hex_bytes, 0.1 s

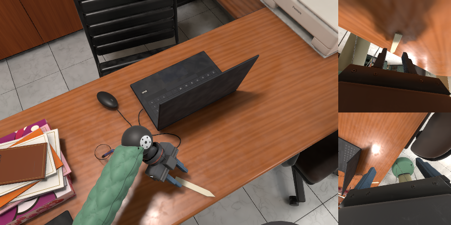R 527 507 516, 0 100 0, 96 0 -28, 110. L 18 860 256, 59 76 -27, 42 0 91, 42. Camera 915, -2 87 50, 100 2 0

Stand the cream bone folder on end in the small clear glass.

8008008008008008000008198008767F87FE7F19F4
